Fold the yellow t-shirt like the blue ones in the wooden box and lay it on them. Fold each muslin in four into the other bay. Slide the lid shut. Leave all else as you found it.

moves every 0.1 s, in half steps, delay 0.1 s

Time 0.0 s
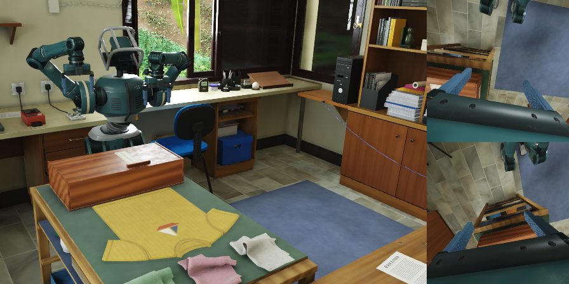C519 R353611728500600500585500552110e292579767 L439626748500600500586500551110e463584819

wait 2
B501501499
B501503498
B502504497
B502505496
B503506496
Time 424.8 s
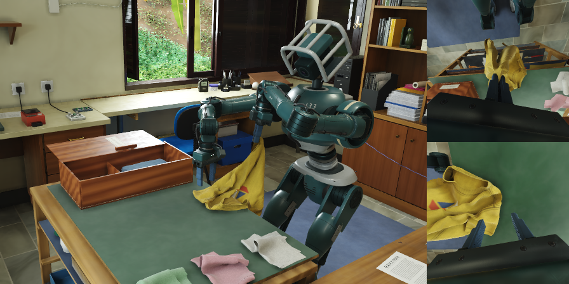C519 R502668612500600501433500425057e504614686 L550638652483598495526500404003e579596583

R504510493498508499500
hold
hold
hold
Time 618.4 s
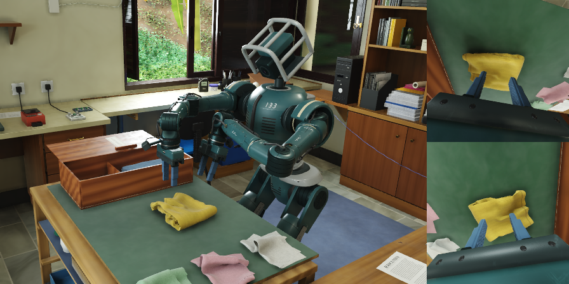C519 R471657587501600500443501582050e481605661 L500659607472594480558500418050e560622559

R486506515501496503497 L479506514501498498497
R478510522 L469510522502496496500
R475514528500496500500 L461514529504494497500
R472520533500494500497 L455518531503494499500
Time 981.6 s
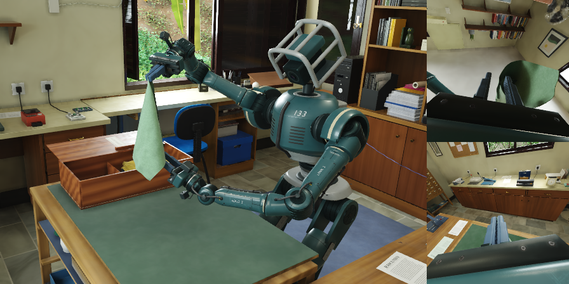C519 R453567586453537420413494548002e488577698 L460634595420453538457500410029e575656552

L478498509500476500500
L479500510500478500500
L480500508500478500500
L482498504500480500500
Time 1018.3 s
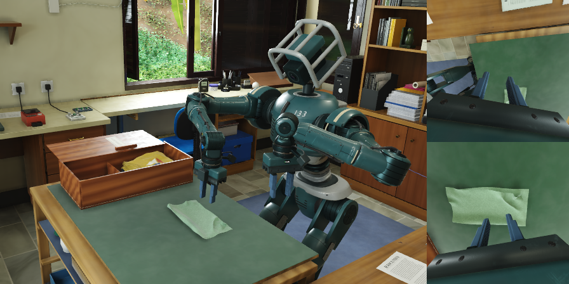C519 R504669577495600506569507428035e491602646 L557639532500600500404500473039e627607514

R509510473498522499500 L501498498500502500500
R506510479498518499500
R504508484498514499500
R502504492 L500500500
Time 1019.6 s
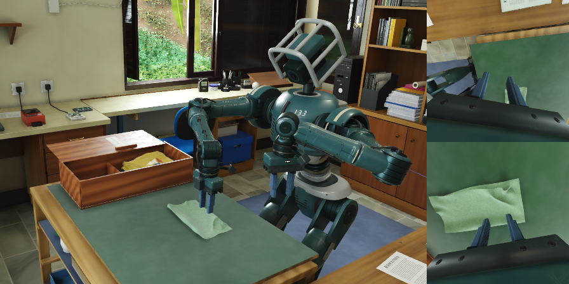C519 R503675573497600503558504418035e492606644 L557639532500600500404500474039e627607514

R489530504496500498500
R495532502
R497534501496500498500
R500534500
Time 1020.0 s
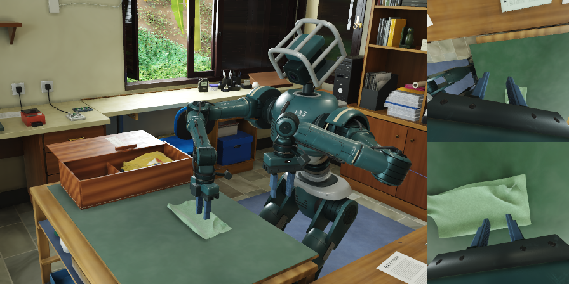C519 R501683574499600501558502418035e491611646 L557639532500600500404500474039e627607514

R504532502498500499500
R512522504
R521512504498500499500
R528504503
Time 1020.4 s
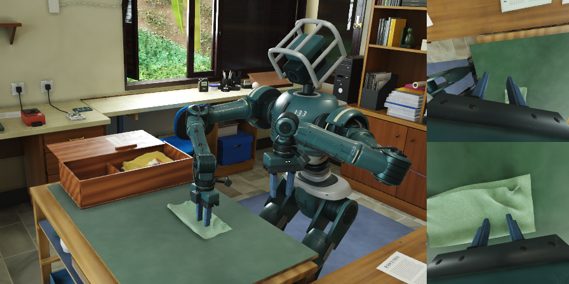C519 R502689574499600500558500418035e491613646 L557639532500600500404500474039e627607514

R532502503
R535500502
R535500502
R534500499e507494486
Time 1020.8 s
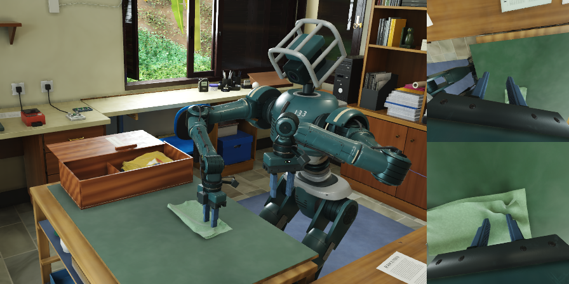C519 R509689575499600499558500418035e491613645 L557639532500600500404500474039e627607514

R531500496e510492485 Le499494502
R530500490501500498497
R530498486501500498496
R529500483
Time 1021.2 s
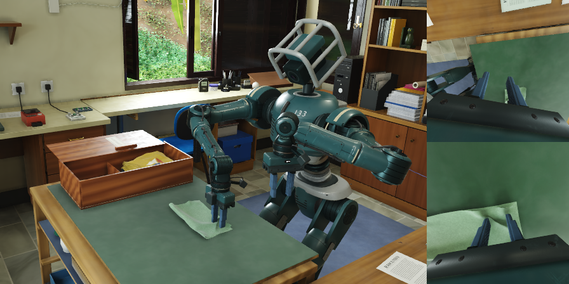C519 R515689574500600499558500418032e493612643 L557639532500600500404500474039e627606514

R528500480500500500503
R530500477
R529500474
R525498477
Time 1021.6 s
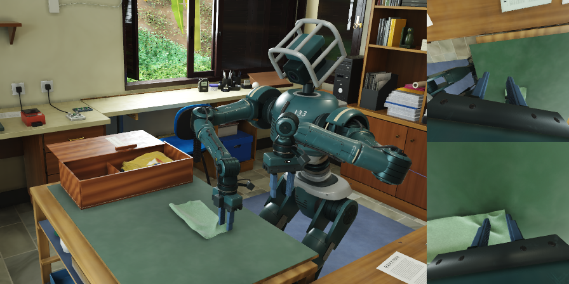C519 R522689569500600500558500418034e498614636 L557639532500600500404500474039e627606514

R519496480
R510486485
R500478487502500501500
R493472487
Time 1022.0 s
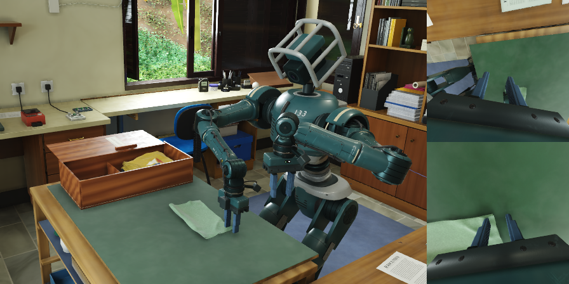C519 R525687565500600500558500418034e500613633 L557639532500600500404500474039e627606514

R490472488501500503500
R484478492
R479484494502500501500
R473486495
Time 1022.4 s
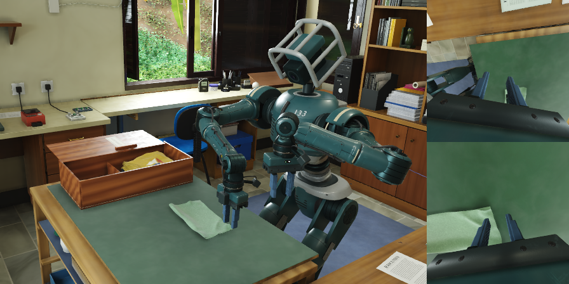C519 R523682563499600501558502418034e501611632 L557639532500600500404500474039e627606514

R470488496e496488503
R469492500
R468494502
R472496502
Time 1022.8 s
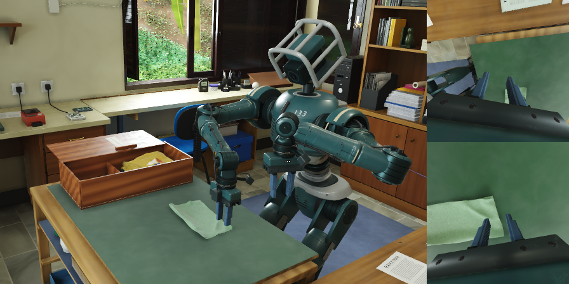C519 R516679562499600502558502418034e500609633 L557639532500600500404500474039e627606514

R479498501
R488500501
hold
hold
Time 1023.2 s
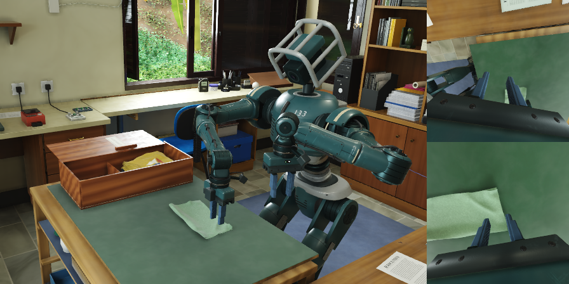C519 R513679563499600502558502418034e499610634 L557639532500600500404500474039e627606514

hold
R495500509
R489500521
R478500534
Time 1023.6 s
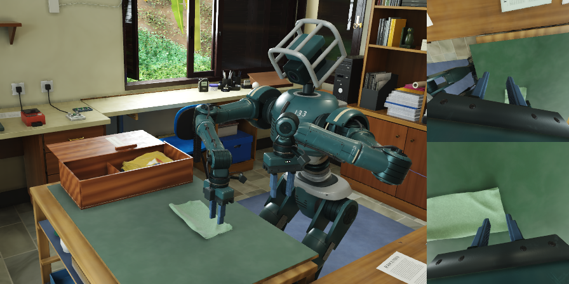C519 R512679564499600502558502418034e499610635 L557639532500600500404500474039e627606514

R474500543
R468500551498500499500
R465500556e464488558
R462500557
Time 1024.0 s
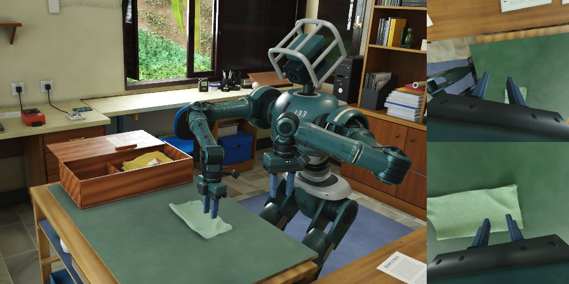C519 R505679575499600500558501418034e490608647 L557639532500600500404500474039e627606514

R463500555501500498500
R462500557
R461502559
R460506561
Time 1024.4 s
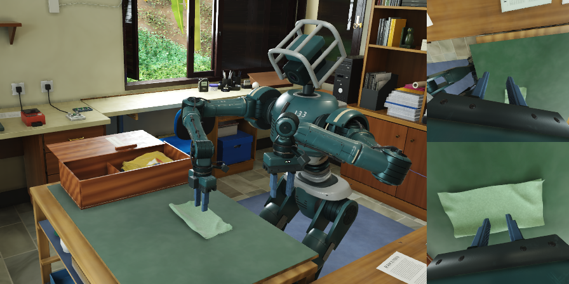C519 R498679586500600500558500418034e486607656 L557639532500600500404500474039e627607514

R458510562e482494563
R460514558
R465518552
R474528543
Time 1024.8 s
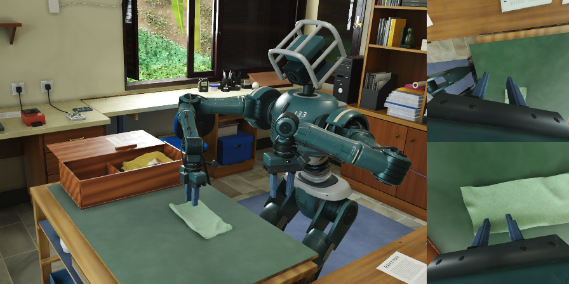C519 R488682600500600500558500418034e481608672 L557639532500600500404500474039e627607514

R482532531
R489532517
R496528507
R499516502
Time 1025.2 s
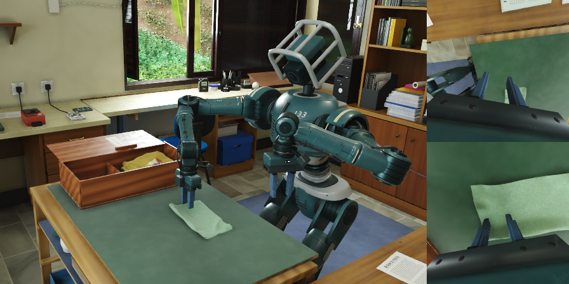C519 R486689605500600500558501418034e480611676 L557639532500600500404500474039e627607514

hold
R501500498
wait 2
R498500499
R497502496
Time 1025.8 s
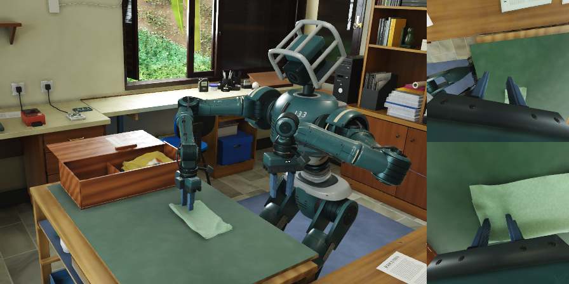C519 R486689604500600500557501418034e480611675 L557639532500600500404500474039e627607514

R494502495
R492500494
R489500495
R489500495
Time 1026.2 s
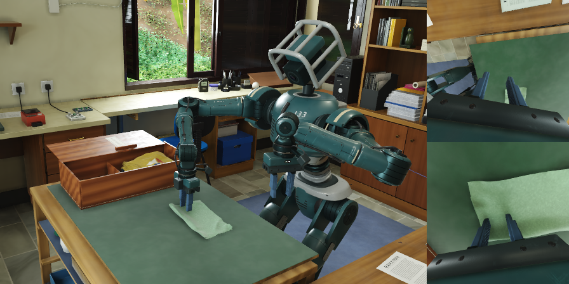C519 R484689603500600500557501418034e480612675 L557639532500600500404500474039e627607514

R489500495
R491500495
R493500496
R495500497
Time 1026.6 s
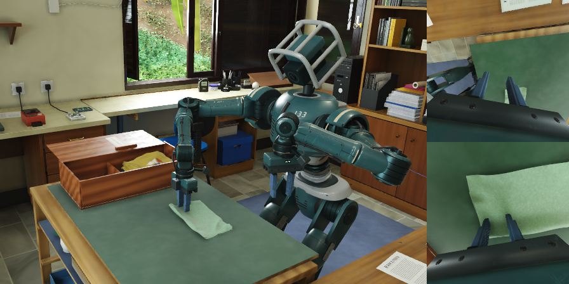C519 R482690602500600500558500418034e481612674 L557639532500600500404500474039e627607514

R496500498
hold
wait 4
R499502502
hold
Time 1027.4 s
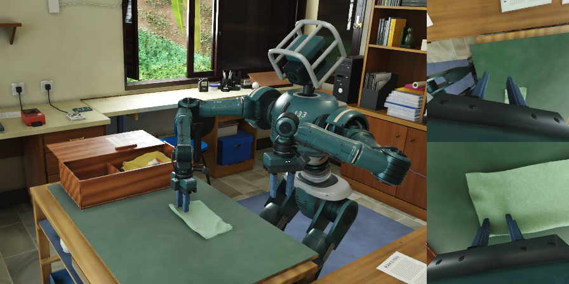C519 R482690602500600500557500418034e481612673 L557639532500600500404500474039e627607514

R500502500
R500502500
R500502500
R498502499
R496502498
R496502496
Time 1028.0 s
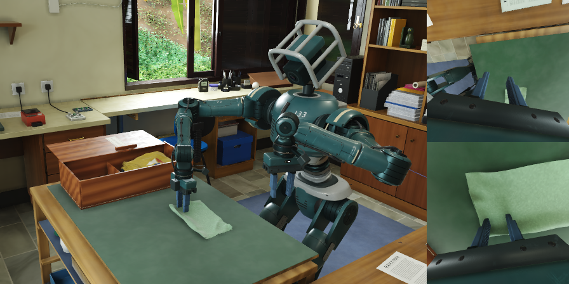C519 R482690602500600500557501418034e481612673 L557639532500600500404500474039e627607514

R494502495
R491502495
R489502495
R488502492
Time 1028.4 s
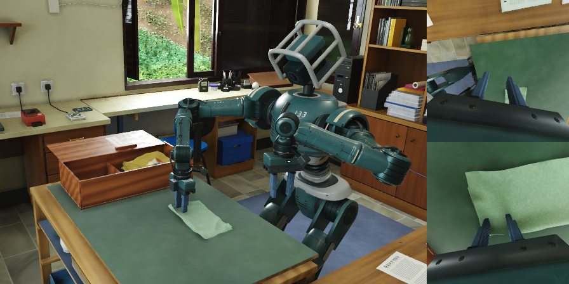C519 R480690601500600501557501418034e481613672 L557639532500600500404500474039e627607514

R490502493
R491502495
R493502496
hold
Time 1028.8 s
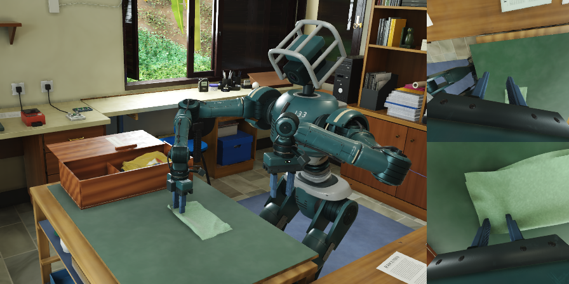C519 R478690600500600501557501418034e481613671 L557639532500600500404500474039e627607514

hold
R498500499
hold
hold
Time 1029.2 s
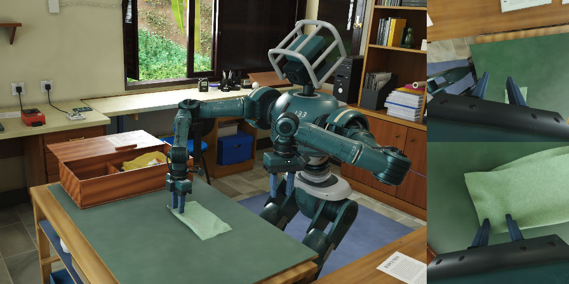C519 R477690600500600501557501418034e481613671 L557639532500600500404500474039e627607514

hold
R503488499498498499500
R505474498
R509466496
R515466488
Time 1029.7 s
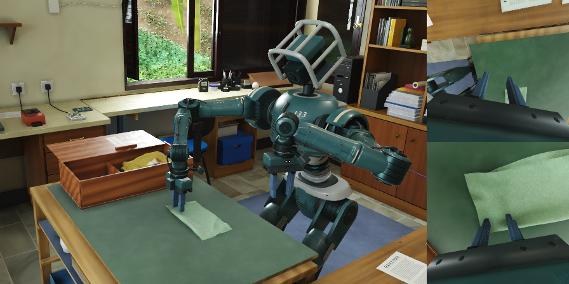C519 R478687599500600500558500419034e481612672 L557639532500600500404500474039e627607514

R531470471
R546474454e510484458
R554480442e515486443
R555488440e519490440
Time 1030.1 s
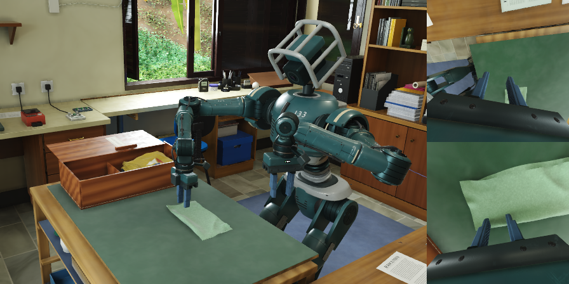C519 R486680592500600500558500419034e483608663 L557639532500600500404500474039e627606514

R554496442502500501500
R551498443
R551502443
R550504445499500502500
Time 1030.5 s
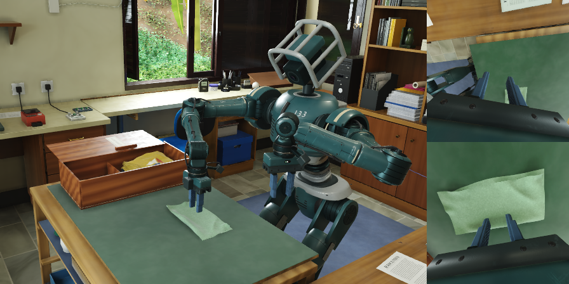C519 R496679581499600501558501419034e487608653 L557639532500600500404500474039e627607514

R549504447
R546504449
R540510455500500500500
R534516463e531508457
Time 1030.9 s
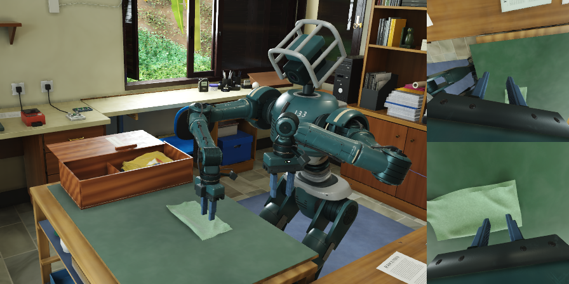C519 R507680568499600501558502419034e495611639 L557639532500600500404500474039e627607514

R524522474502500501500
R515522483
R508516493
L500500500
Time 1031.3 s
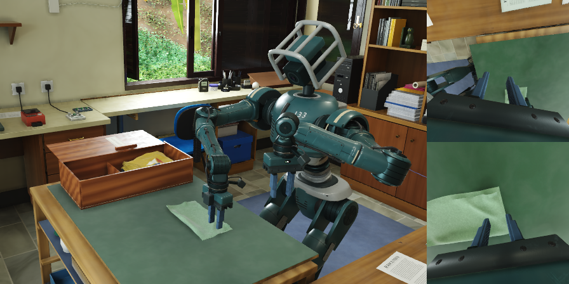C519 R512684563498600502558503419034e499613634 L557639532500600500404500474039e627607514

hold
hold
R500504500
R500510500
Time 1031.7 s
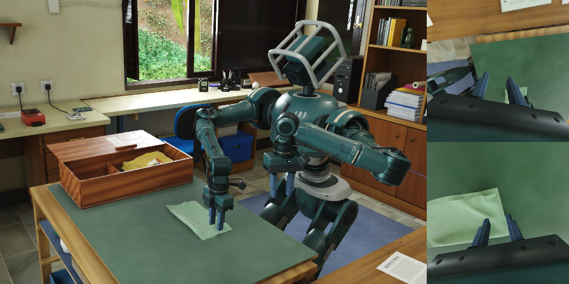C519 R512685563498600502558503419034e500613634 L557639532500600500404500474039e627607514

R500514500
R500514500
R500514500
R501512498
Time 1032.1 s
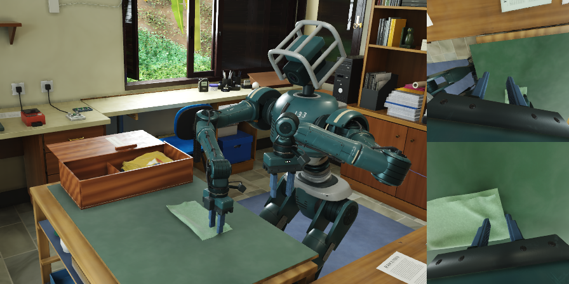C519 R512688563498600502558502419034e500615634 L557639532500600500404500474039e627607514

R501508498
R500502500
hold
hold
hold
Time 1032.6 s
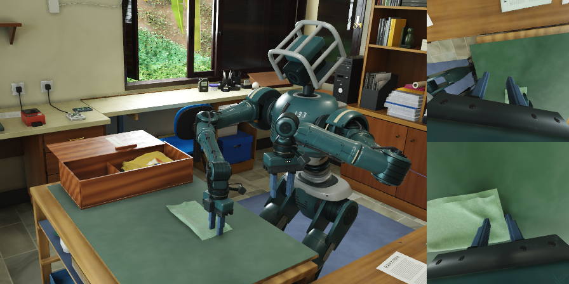C519 R512689563498600502558503419034e500616633 L557639532500600500404500474039e627607514

hold
R500502500
R500506500
R500508500
R500508500
R500506500
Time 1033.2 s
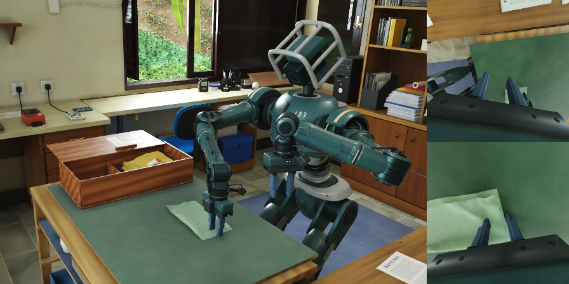C519 R512690563498600502558503419034e500616633 L557639532500600500404500474039e627607514

R500508500
hold
hold
R500506500
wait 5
R500506500502500501500
hold
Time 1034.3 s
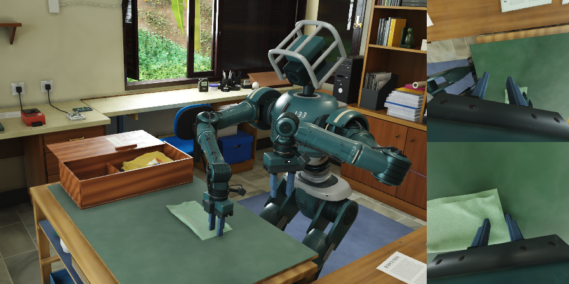C519 R512690563498600502558503419034e500616633 L557639532500600500404500474039e627607514

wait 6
R499508502
hold
hold
hold
